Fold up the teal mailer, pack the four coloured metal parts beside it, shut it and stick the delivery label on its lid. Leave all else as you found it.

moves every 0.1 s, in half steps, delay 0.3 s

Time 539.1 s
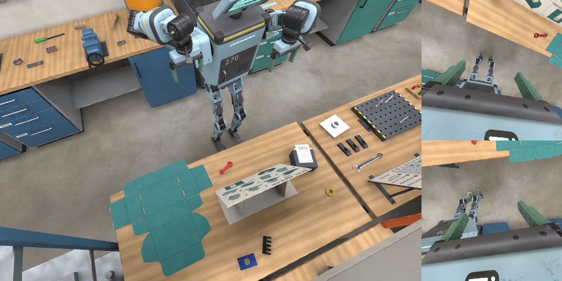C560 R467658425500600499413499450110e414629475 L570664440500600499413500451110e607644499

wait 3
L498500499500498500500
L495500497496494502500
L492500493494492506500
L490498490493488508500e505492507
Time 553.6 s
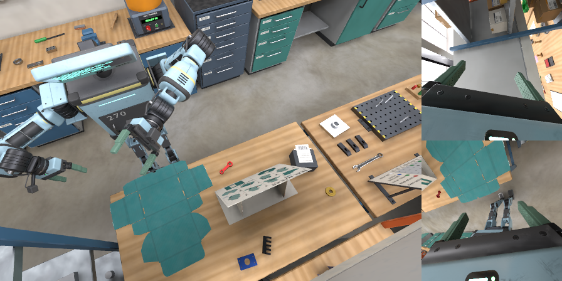C560 R341704329534594508408535481110e258688348 L430632310469493405538590481110e481627431

hold
R513516499497498503490 L472544510500494500492e499506487
R525532497493496506480 L442592520499488497483e500520463
R532538496491496505500 L433614522499484497500e499530445
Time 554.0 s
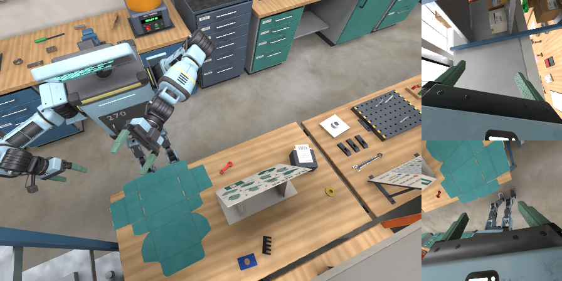C560 R341704329534594508408535481110e258688348 L430632310469493405538590481110e481627431

R532534496490498504490 L434604523499484497492e480522438
R531538498491496505500 L432610524501484498500
R529534497491496505490 L433604527501484498491
R529536497491496505500 L443606528503484499500e443522423
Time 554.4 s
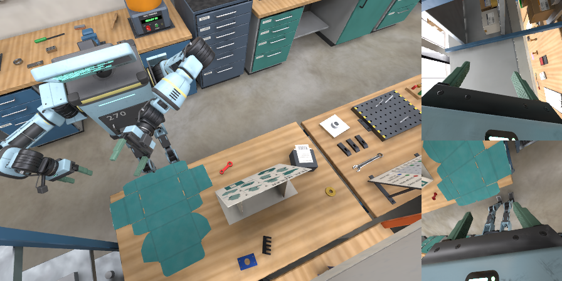C560 R346710328530595504408530477083e262690345 L419651314477493403541590484086e481631424

R529536497491496505490 L458600535506482502490e442524431
R529536497491498507500 L480598544522476515500e458524448
R532532496491498507490 L500596554538470529491e477520467
R531538498491496505500 L514602562548468535500e493526475
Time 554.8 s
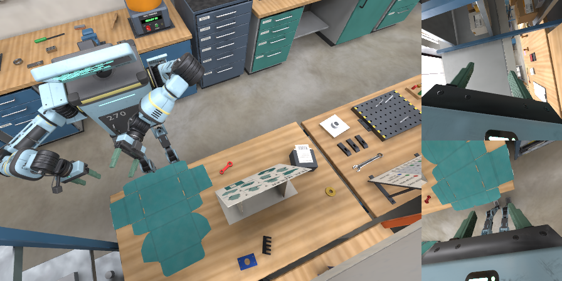C560 R353718328526597499407525472063e268693341 L406675320489495401543590491069e471635408

R531536498491496505490 L519596564550468536490e507528483
R532532496491496505500 L518592566548468535500e510526487
R530536495491496505490 L519596569548468535490
R529536497491496505500 L522594567548468535500
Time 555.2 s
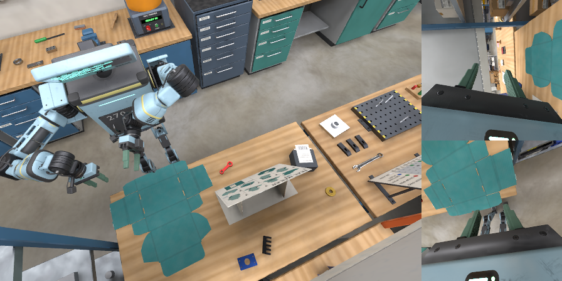C560 R360726327521597492407518469043e274696338 L406696333509524403522594525050e465641399

R531536498491496507490 L526592563548468535489
R531534498491498507500 L540586549546474530500
R532534496491498505490 L559586535543480522487e567544527
R532536496491496505500 L582580516539488516500e572538545
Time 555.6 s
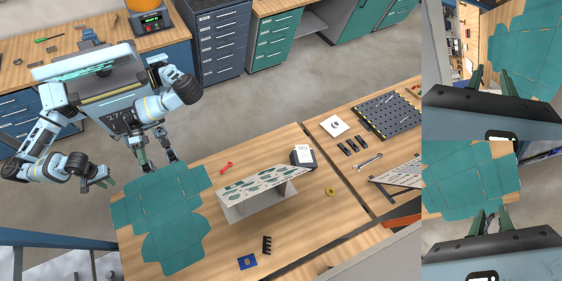C560 R366734326517598487407512465023e282699335 L411717348519560423488580559030e469649396

R529536497491496505491 L596576503537492511487e576542553
R529536497491496505500 L604576495533494509500e568544551
R529532497491496505500 L600570493531494508500
R518520499 L562542495520496504500
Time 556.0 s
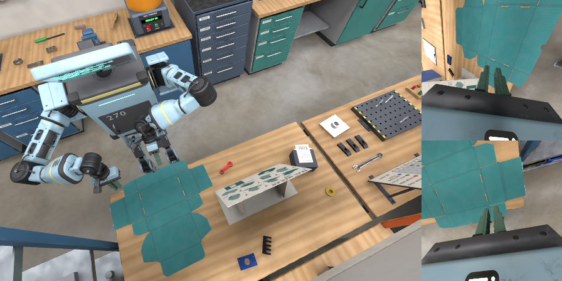C560 R373742325513597481408505462002e290702333 L426735354517584449468554578006e483659402

L520510498
hold
hold
L500500500
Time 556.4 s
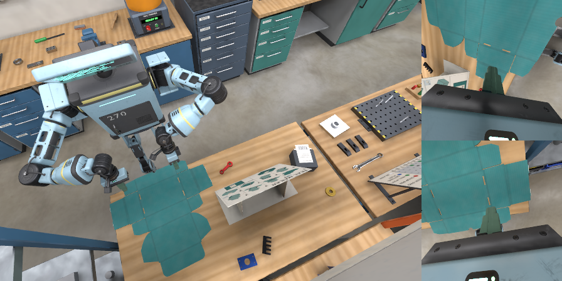C560 R379747324510597476408500460000e297706332 L443747352515593466463537585000e494667411

hold
R502500501
L500500500
R501500498
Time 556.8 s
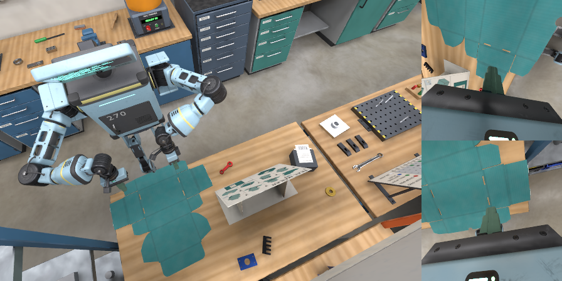C560 R378747324510597477408500460000e297706332 L442747353515593466463538585000e494667411

hold
hold
hold
R494542482 L516542492
R489582463 L534584486
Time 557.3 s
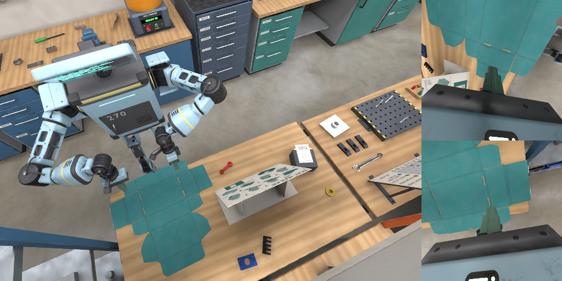C560 R378747324510597477408500460000e297706332 L442747353515593465463538585000e494667411

R487600453 L541602484
R487594453498500499500e486528514 L539594484e505552498
R487590464 L532590490e500548496
R489582474 L525582493e496546494
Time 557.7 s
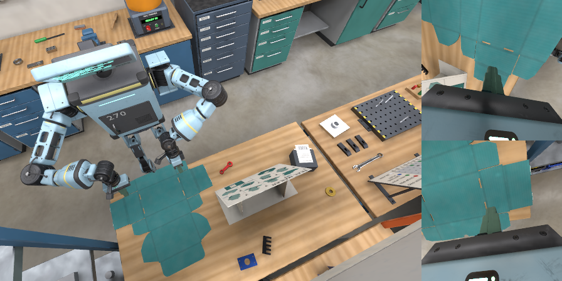C560 R377759319510597477408500460000e295710333 L447759350515593466463537585000e495673410

R495568485 L514568497e495542491
R500552496 L503552499
R499536502 L499536502
R500522500 L500522500
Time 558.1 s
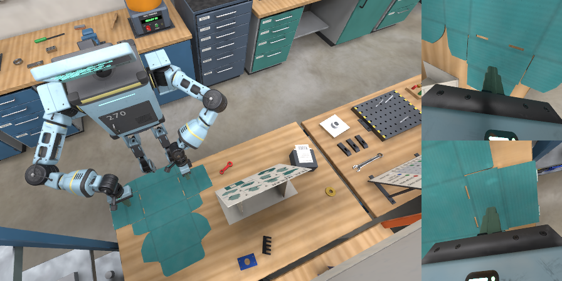C560 R374778311510597476408500460000e294716336 L453778348515593466463537585000e495684409

L500512500
hold
hold
R502498501502500501510 L491490511
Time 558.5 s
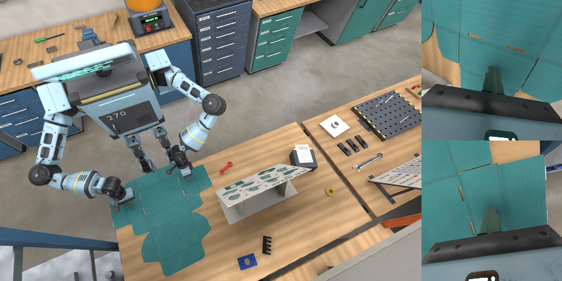C560 R374784311511596476408500460000e294719337 L453784348515592465463538585000e494690408

R504484500502500501517 L479474524500500500500
R513476499 L465468533491500496500
R524474499498500499512 L452474543481500492500
R537486500 L440490551479500489500e483522482
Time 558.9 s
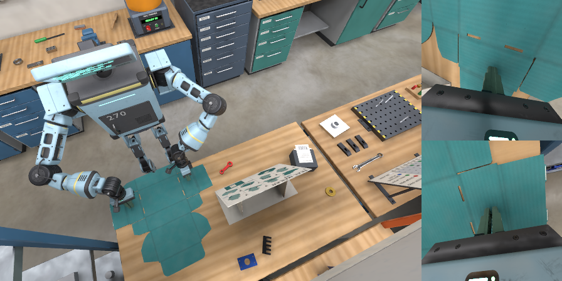C560 R375783311510597477408500460012e294720337 L452783350515593466463538585000e495689408

R546492499500500500511 L430496554477500488500
R552496500 L427496557476500490500
R554500500500500500512 L429498557476500490500
R556498499 L430502555477500488500e435566454
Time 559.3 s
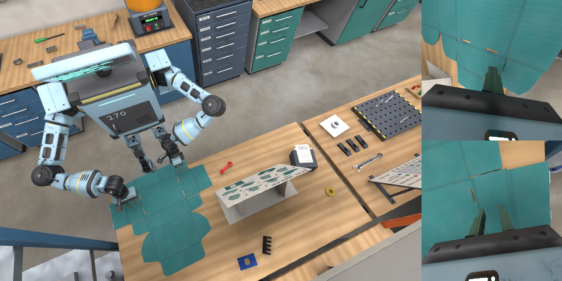C560 R381779311510597476408500460036e299719336 L441778359521586453466551579000e494691407

R555500499500500500512 L434508551477500488500e421572455
R548502498 L443520539475500488500e419578465
R543508500500500500511 L453532530473500487500
R532510500 L466538514473500487500
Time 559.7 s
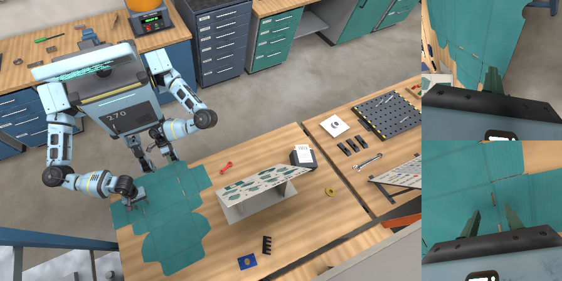C560 R393779311510597476408500460059e310720335 L425778372527574438470567568000e483704399

R522516500 L477542499475500488500e448566507
R511522500 L492538484481500492500e480550518
R504522502 L504530474491502496500e506530522
R500520500 L514522467496502498500e521516522
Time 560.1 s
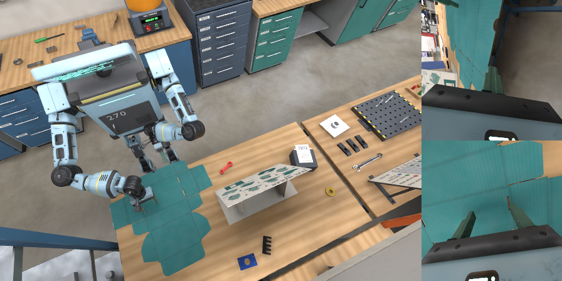C560 R401780311510597476408500460076e320720336 L416785377533557425477582552000e466721393

R500516500 L515510463496500498500e526510521
R498518499 L511482474e531506524
L505450487e536502523
L505438487504500502500e540498525
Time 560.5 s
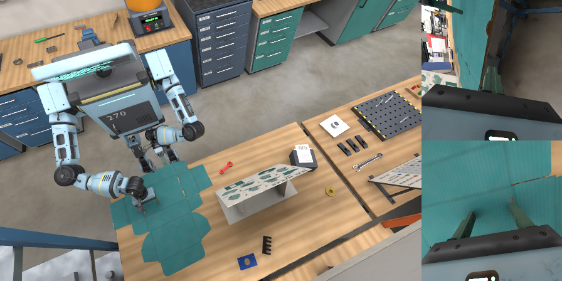C560 R402784311510597476408499460076e322722337 L417791371534550421480586546000e465729398

L510438476507500503500e539484516
L514442465511500505500
L516450457514500508500
L519460447516500509500
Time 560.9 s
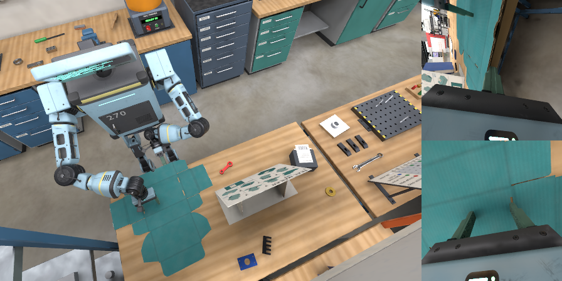C560 R402784311510596476408499461076e322722337 L418781367534552422479585548000e472730403

L522470440516502509500
L524484436516502509500
L524498436517500507500e517462496
R497518501 L525514439515500506500e509474495
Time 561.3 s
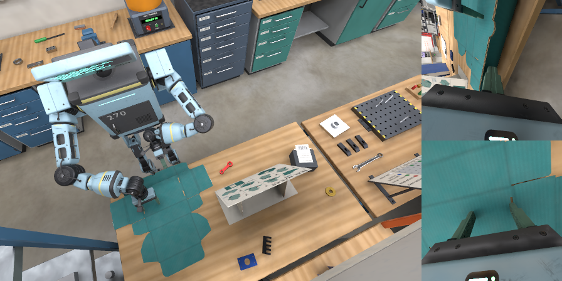C560 R402784310510596476408500461076e322722337 L422772359531563429475577558000e480721404

L521526444510500506500e505488498
L514522467507500505500
L503506493502500501500
L494490526493500497500
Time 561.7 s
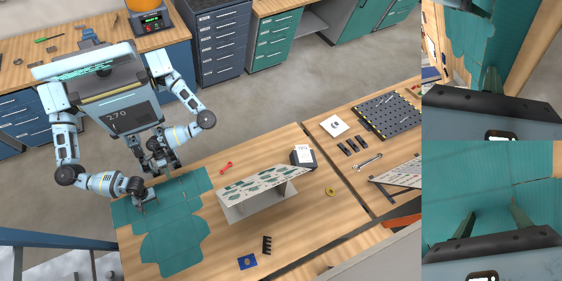C560 R402784310510596475408499461076e322722337 L427773346527573437471569567000e484714404

L484482554485500494500
L488486571486500492500
L496496574488500493500e500520511
L505502567489498495500e507518516
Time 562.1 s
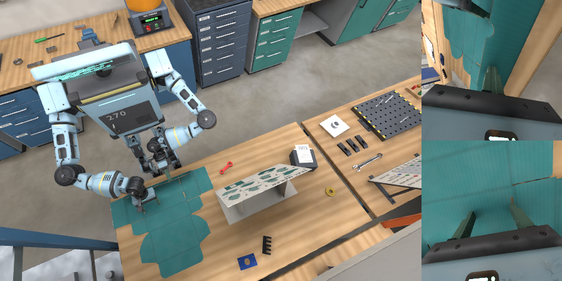C560 R402784310510596475408499461076e322722337 L427773348527571435472570565000e484714404

L511506558e512514522
L516508545510500506500e527496528
L518508535524502516500
L519504527528502520500
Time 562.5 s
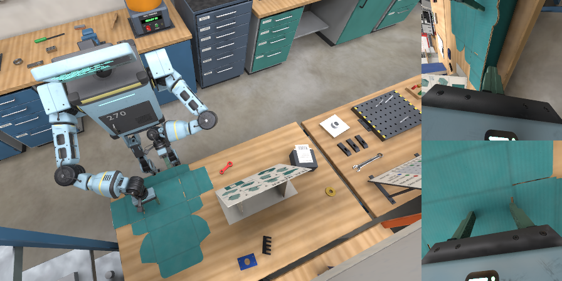C560 R402784310510596475408499461076e322722337 L427772364530564430474577559000e485718407

L521500522531502519500
L521500522531502519500
L519500521530502521500
L521500522530502521500
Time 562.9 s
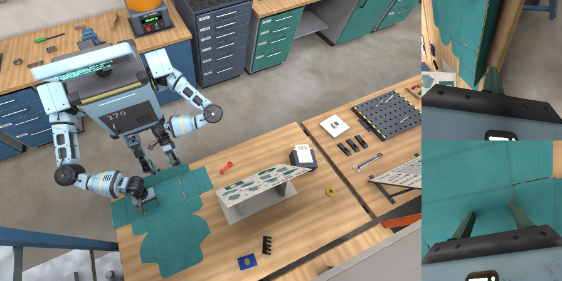C560 R402784310510596475408499461076e322722337 L431773371522578441467563571000e493715415

L521498522529502518500
L521498522531502519500
L518498520528502520500e522466531
L511498511516500513500
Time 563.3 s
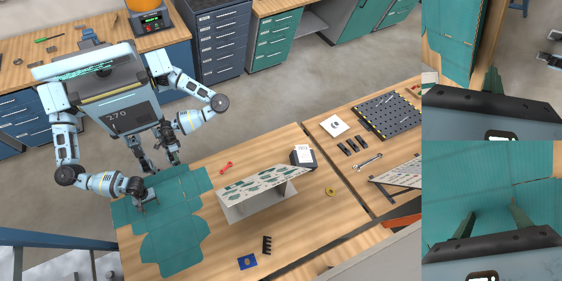C560 R402784310510596475408499461076e322722337 L435773377508592461461539583000e501707424

hold
hold
L501500498
hold
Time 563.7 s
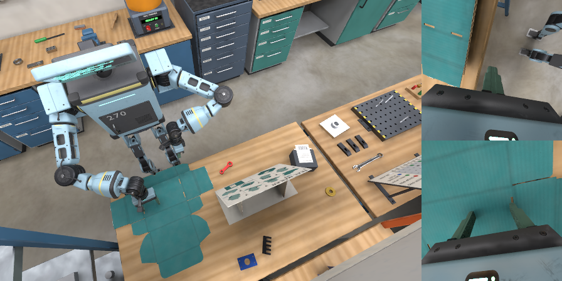C560 R402784310510596475408499461076e322722337 L438772380497597476458521589000e506701430

hold
L516510467507506503500
L531516441513510505518
L526512446513506505500
L516506461509502504531
L512502470507502503500
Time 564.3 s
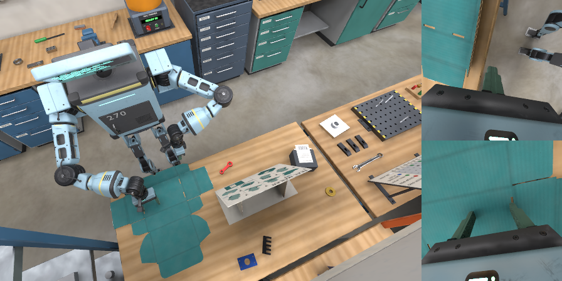C560 R402784310510596475408499461076e322722337 L441774376495598480461517590000e506701430

L511502472507502503524
L511504472507500503500
L511504472507500503524
L513502473507500503500
